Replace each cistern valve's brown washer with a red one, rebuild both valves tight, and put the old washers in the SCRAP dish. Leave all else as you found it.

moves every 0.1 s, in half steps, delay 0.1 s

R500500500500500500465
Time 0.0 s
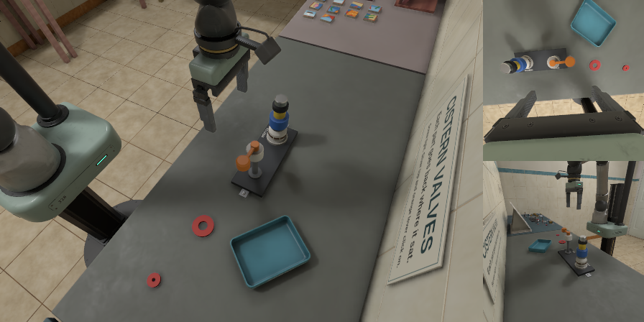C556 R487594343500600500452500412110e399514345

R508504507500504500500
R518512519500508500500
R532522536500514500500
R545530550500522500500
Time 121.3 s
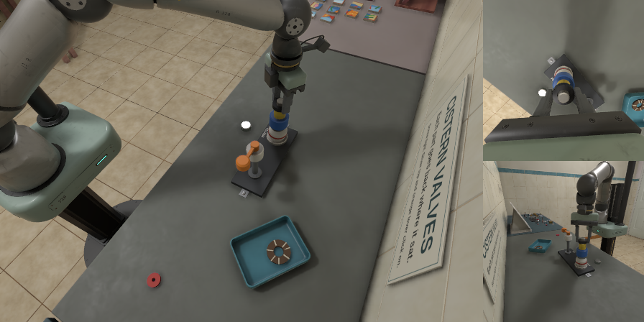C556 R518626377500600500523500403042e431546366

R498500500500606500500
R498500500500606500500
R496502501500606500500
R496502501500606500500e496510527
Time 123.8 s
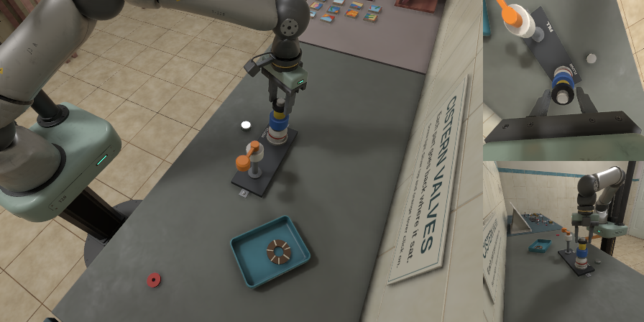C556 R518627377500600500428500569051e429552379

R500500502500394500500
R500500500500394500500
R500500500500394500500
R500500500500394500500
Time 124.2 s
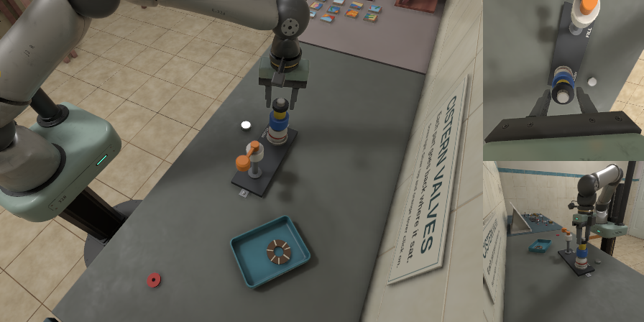C556 R518627377500600500400500496051e429550376

R500500500500394500500
R500498498500392500500e505492483
R500500500500394502500
R500502500500394500500
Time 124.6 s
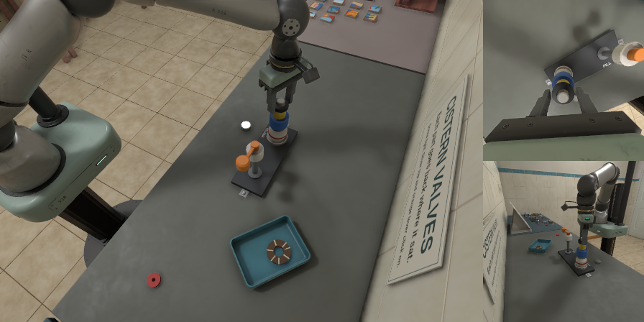C556 R518627377500600500434500425051e430548371

R500500500500394500500
R500498500500394500500
R502500500500394500500
R500500500500394500500
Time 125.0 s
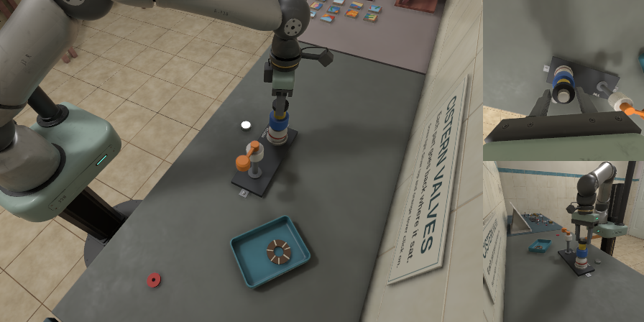C556 R518627377500600500508500400051e431546366

R500500500500394500500e503496485
R500500500500392500500
R498500500500394500500
R500500500500394500500
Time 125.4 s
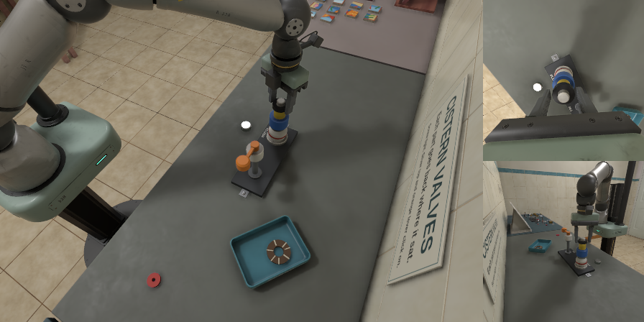C556 R518627377500600500578500438051e432545362

R500500500500394500500
R500500500500394500500
R500500500500394500500
R500500500500394500500
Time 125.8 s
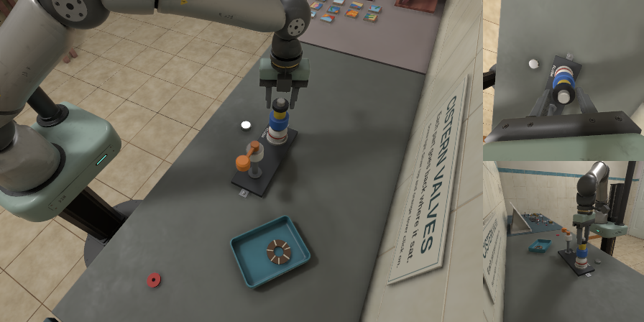C556 R518627377500600500600500503051e433545358

R500500500500394500500
R500500500500394500500e503502483
R500500500500394500500
R500500500500394500500
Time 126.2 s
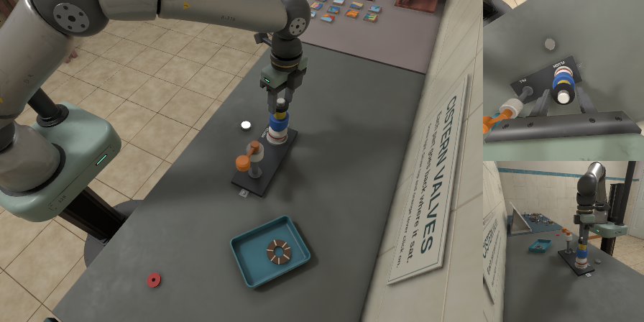C556 R518627377500600500559501581051e434546352

R500500500502418500500
R500502500502460500500
hold
hold
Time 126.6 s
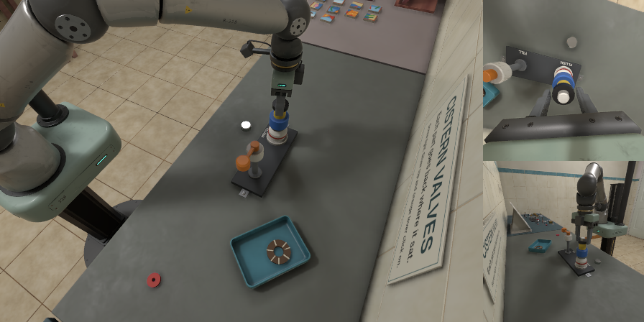C556 R518627377500600500515500599051e434546350

R500500500500502500460
R500500500500500500460
R500498500500500500460
R500498500500500500490
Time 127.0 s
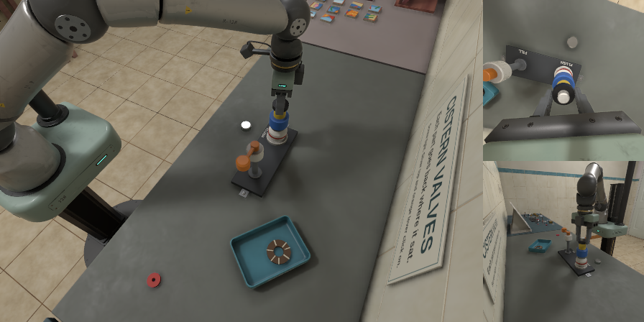C556 R518627377500600500515500599042e434546350

R500500500500524500490
R500500500500568500490
R500500500500596500500
R500500500500604500500
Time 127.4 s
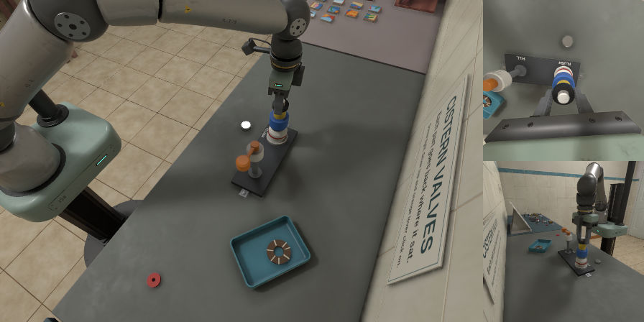C556 R518627377500600500547500588042e434546352

R500500500500606500500e494498528
R500500500500608500500
R500500500500608500500
R498500500500606500500
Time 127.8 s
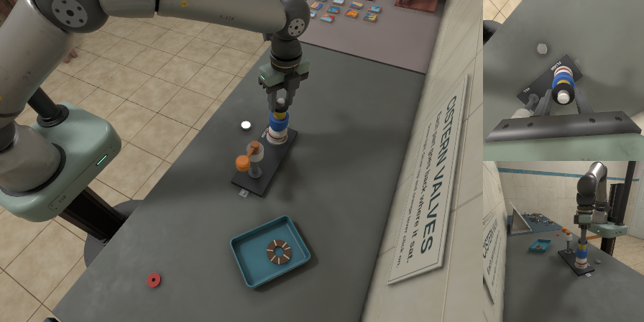C556 R518627377500600500593500537042e433545356

R498500500500606500500
R498500500500606500500
R498500500500606500500
R498500500500608500500e495502526
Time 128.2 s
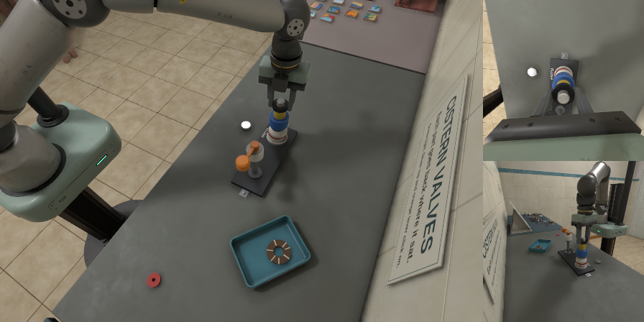C556 R518627377500600500591500459042e432546361

R498500500500606500500
R498500500500606500500
R498500500500606500500
R498500500500606500500
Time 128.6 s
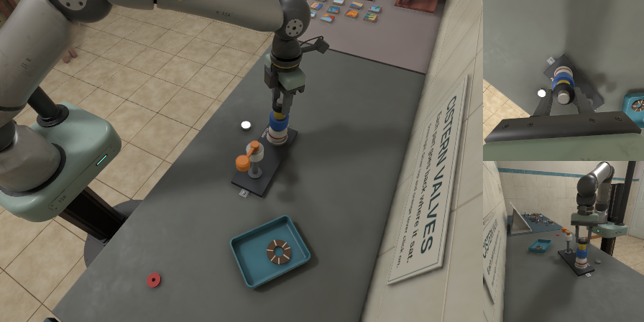C556 R518627377500600500523500403042e431547367

R498500500500606500500e495506526
R498500500502608500500
R498500500502606500500
R498500500500606500500
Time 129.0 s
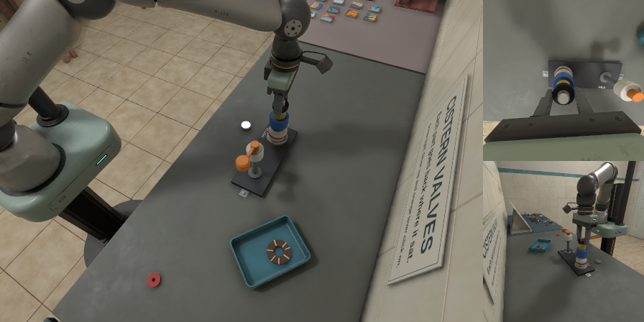C556 R518627377500600500445500416042e430548371

R498500500500606500500
R498500502502606500500e495510524
R498500502500606500500
R498500502500606500500
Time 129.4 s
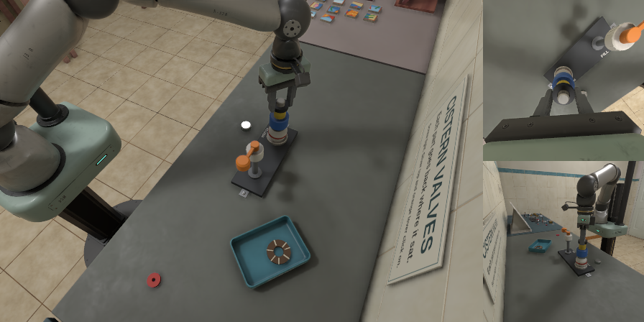C556 R518627377500600500402500481042e429551376

R498500502500608500500
R498500502500606500500
R498500502500606500500
R498500502500606500500e497514523
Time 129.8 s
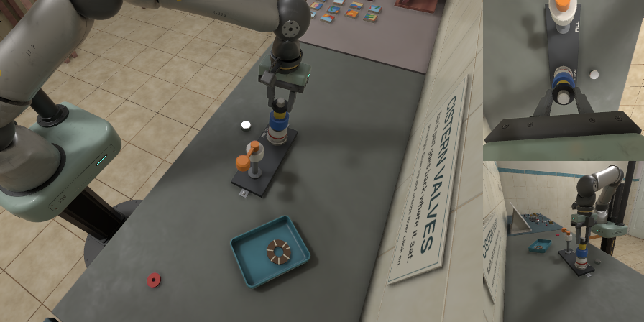C556 R518627377500600500419500558042e429553380

R498500502500582500500
R500500502500540500500
hold
hold
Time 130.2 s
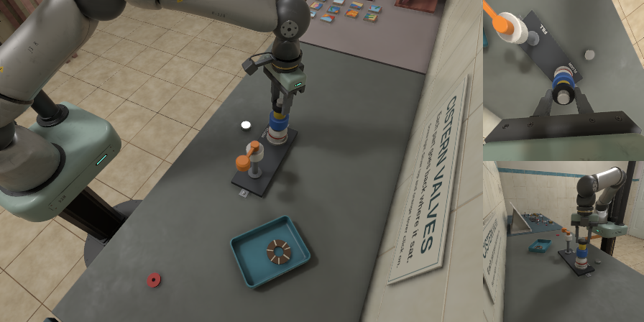C556 R518627377500600500455500589042e429554382

R500500500500498500510
hold
hold
R500500500
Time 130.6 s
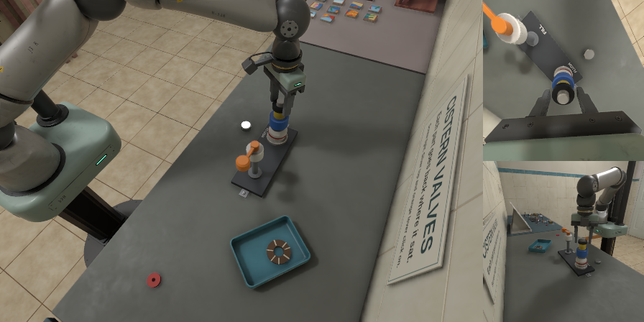C556 R518627377500600500454500589052e429554382

R500500500500492500500
R500500500500456500500
R500500498500416500500
R500500498500398500500
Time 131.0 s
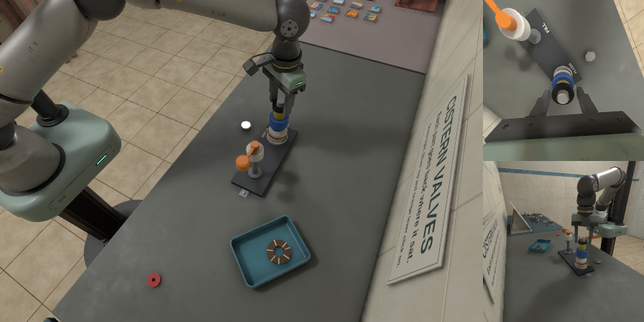C556 R518627377500600500435500576052e429553380

R500500500500394500500
R500500500500392500500
R500500500500394500500e501492485
R500498500500394500500
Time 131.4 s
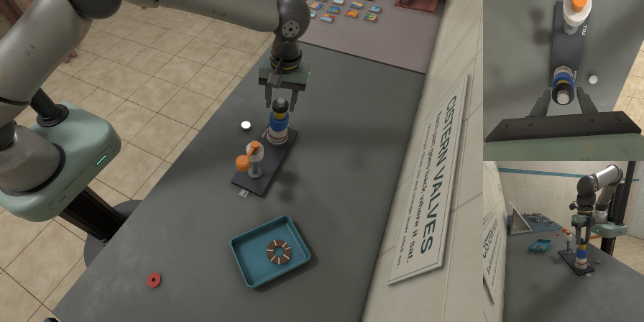C556 R518627377500600500400500506052e429550376

R500500502500394500500
R500500500500394500500
R500500500500394500500
R500500500500394500500
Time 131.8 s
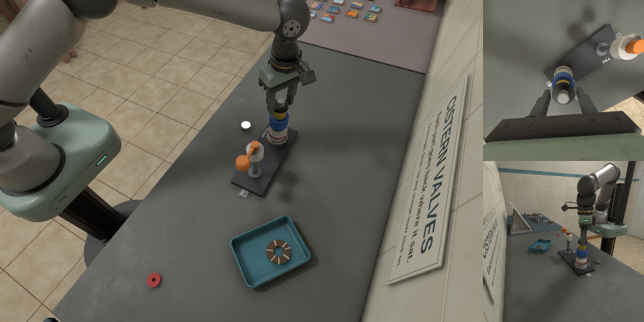C556 R518627377500600500426500432052e430548372

R500500500500392500500
R500500500500394500500e503494483
R500498500500394500500
R500500500500394500500
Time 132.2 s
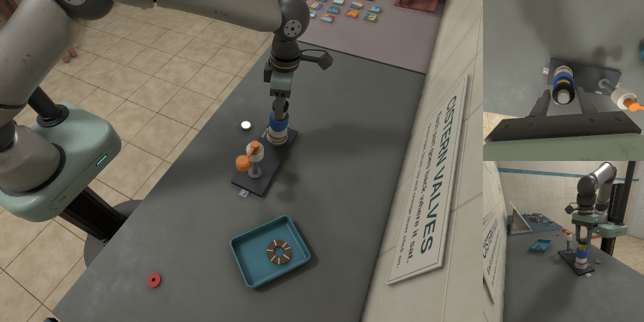C556 R518627377500600500498500400052e430547367

R500500498500394500500
R500500500500394500500
R500500500500394500500
R500500500500394500500e505500485
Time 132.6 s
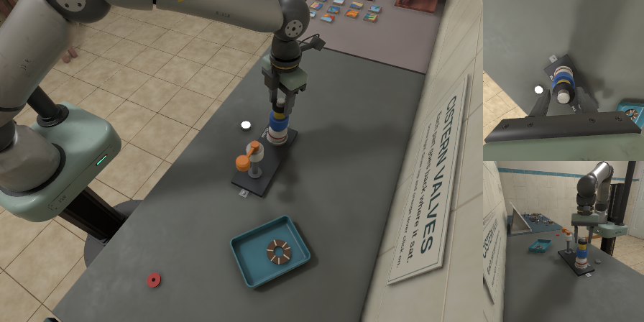C556 R518627377500600500571500430052e432546362

R500500500500394500500
R500500500500394500500
R500500500500394500500
R500500500500394500500
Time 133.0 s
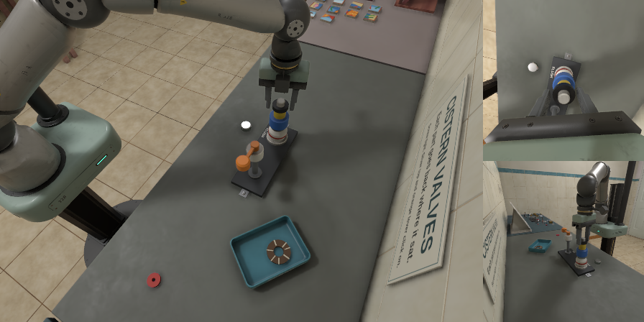C556 R518627377500600500600500503052e433546358

R500500500500394500500
R500500500500394500500
R500500500500394500500
R500500500500394500500
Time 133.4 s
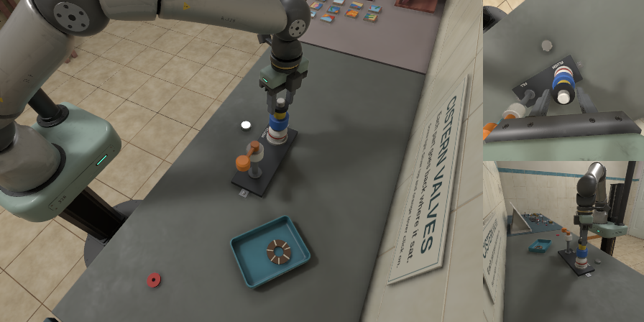C556 R518627377500600500567500574052e434546352

R500500500500402500500e503500485
R500500500500438500500
hold
hold
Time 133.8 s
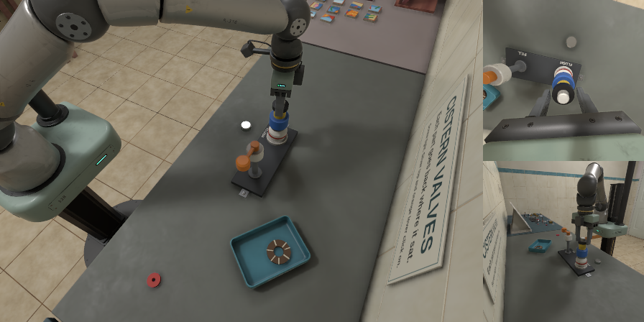C556 R518627377500600500515500599052e435546350

R500500500500500500460
R500500500500500500460
R500500500502500500460
R500500500502502500490
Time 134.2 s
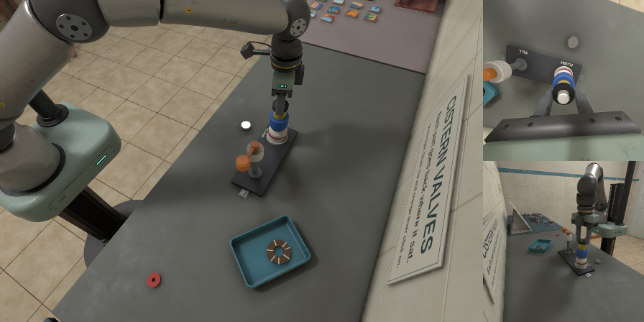C556 R518627377500600500515500599041e435546350

R500500500500508500490
R500500500500544500490
R500500500500582500500
R500500500500600500500
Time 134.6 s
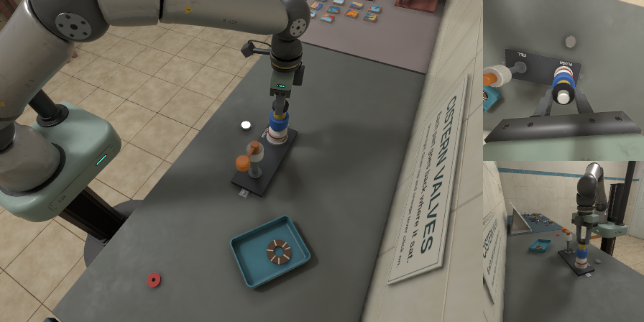C556 R518627377500600500537500593041e434546352

R500500500500604500500
R500500500500604500500
R500500500500604500500
R498500500500604500500e491498526
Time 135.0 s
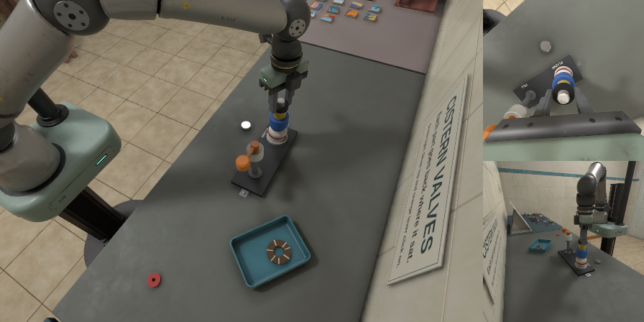C556 R518627377500600500588500548041e433546355

R498500500500604500500
R498502500500604500500
R498502500500604500500
R498502500500604500500
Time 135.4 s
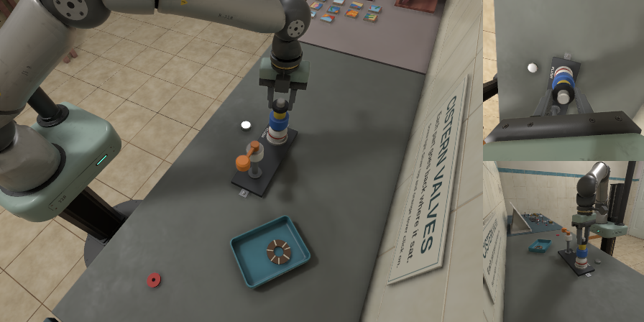C556 R518627377500600500593500462041e432546361

R498502500500604500500
R498502500500604500500
R498502500500604500500
R498502500500602500500e494506528
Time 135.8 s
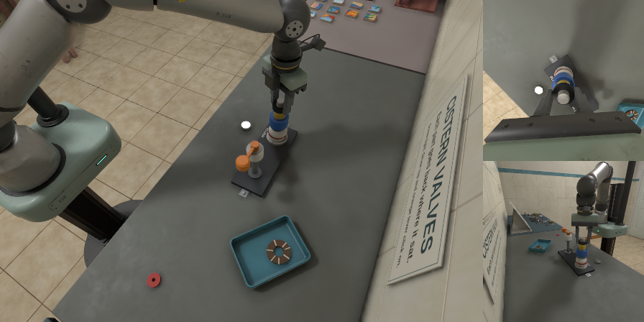C556 R518627377500600500547500412041e431546364

R498502500500602502500
R498502500500604502500
R498502500500604502500
R498502500500604500500
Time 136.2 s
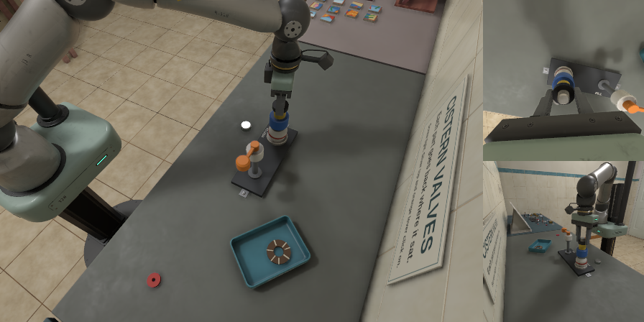C556 R518627377500600500462500407041e430548370

R498502500500604500500
R498502500500604502500
R498502500500604502500e497514525
R498502500500604500500
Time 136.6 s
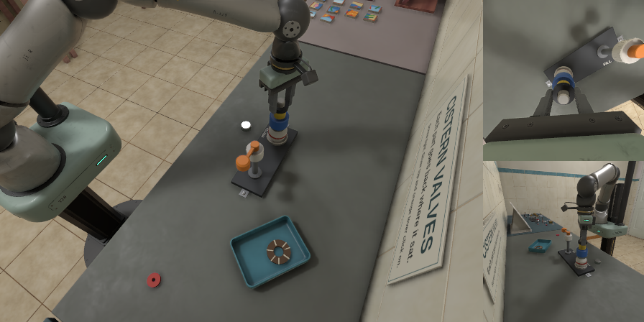C556 R518627377500600500408500462041e429550375

R498502502500604500500
R498502502500604500500
R498502500500604500500
R498502500500604500500
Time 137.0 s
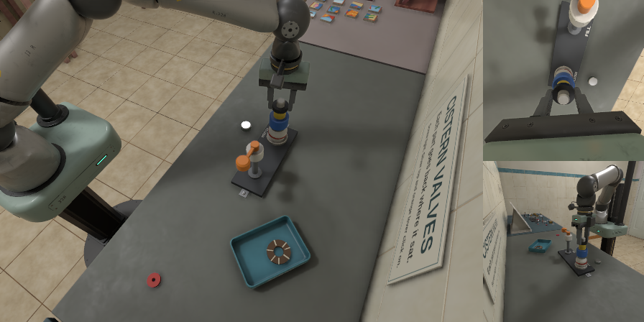C556 R518628377500600500408500538041e429552379

R498502500500596500500
R498502502500560500500
R498502502500526500500
R498500500
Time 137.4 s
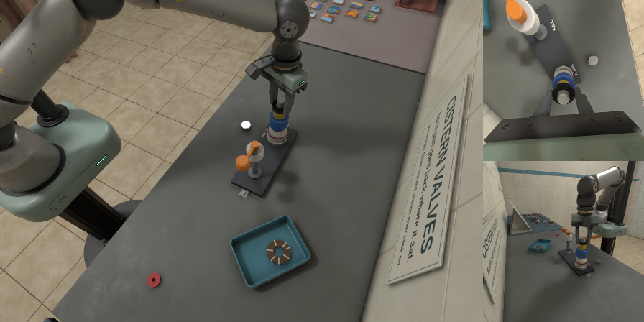C556 R518628377501600500439500579042e429553381

hold
R498500500500506502520
hold
hold
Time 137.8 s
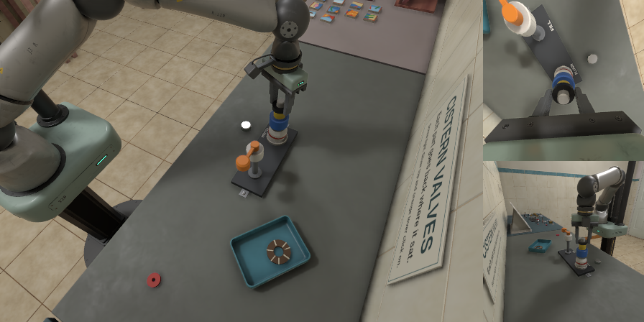C556 R518628377500600500441500581059e429554381

hold
hold
hold
R500480500500494500500
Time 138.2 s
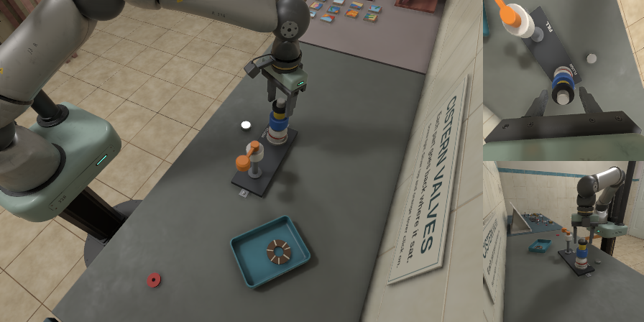C556 R518628377500600500443500582062e429554381

R498460502500486500500
R484446510500478500500e478472505
R463450520500472500496e461458516
R441480533500468500500
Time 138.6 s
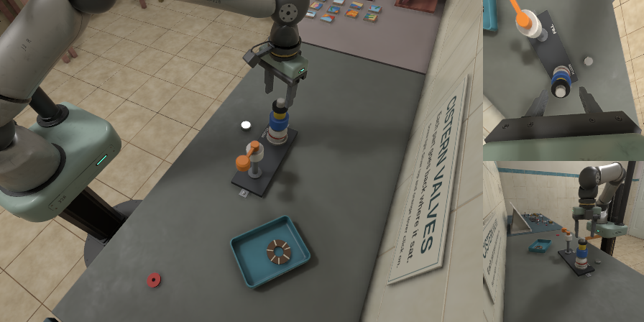C556 R514618379500600500431500572058e424548382

R428520538500466500500
R436556536500466500500
R450576527500466500500
R465592518500468500500
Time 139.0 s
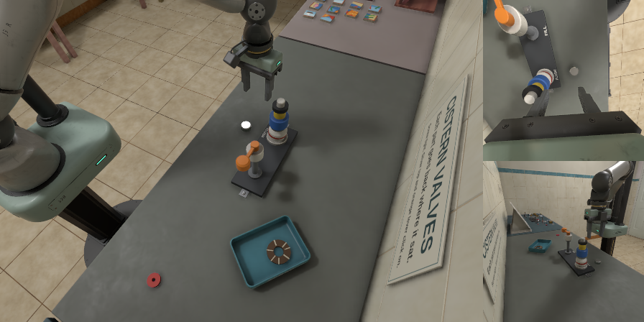C556 R501628387500600500415500552058e414541387

R474596514500470500500
R480594512500472500500
R482588510500474500500
R483570508500480500500e509526514
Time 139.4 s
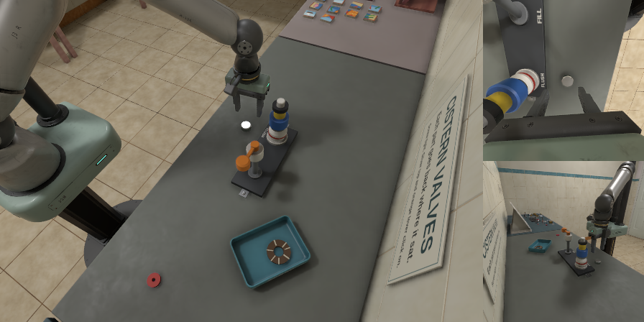C556 R496646389500600500406500534058e416544389

R489548506500486500500e507520513
R495524503
R498508500500498500500
R500502500
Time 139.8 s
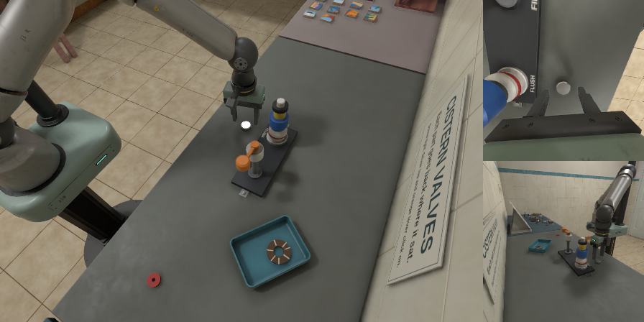C556 R494655390500600500403500526058e417548392

hold
hold
R500514500
R500528500
R500534500
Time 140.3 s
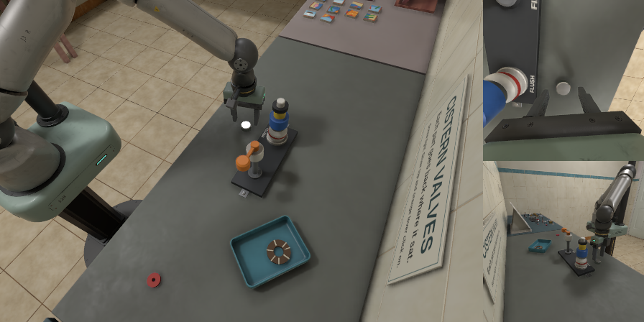C556 R494657390500600500403500526058e418549392

R500530500
R500520500
R500508500
hold
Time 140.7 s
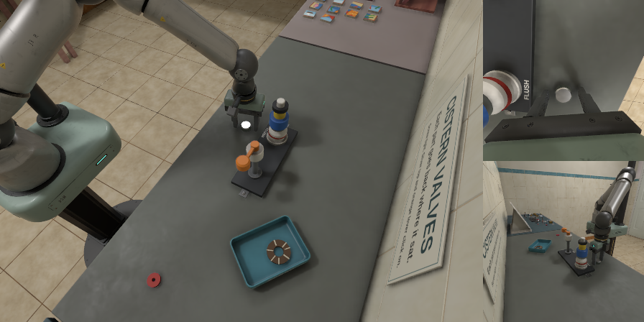C556 R494662390500600500403500526058e420552392

R500500500500500500460
R500500500500500500460
R500500500500500500460
R500500500500500500490
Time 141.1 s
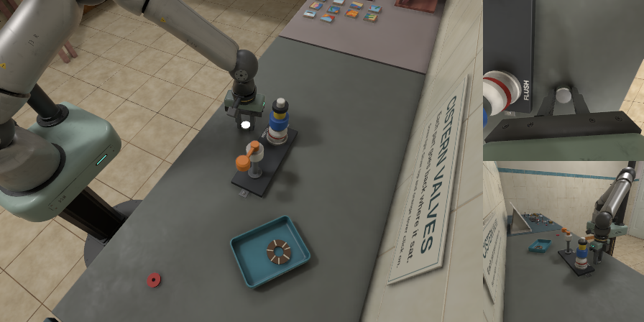C556 R494662390500600500403500526032e420552392

R500500500500500500490
R500500500500500500490
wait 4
R500480500500502500500
R502456500500504500500
R507430496500506500500
R515416493500510500500
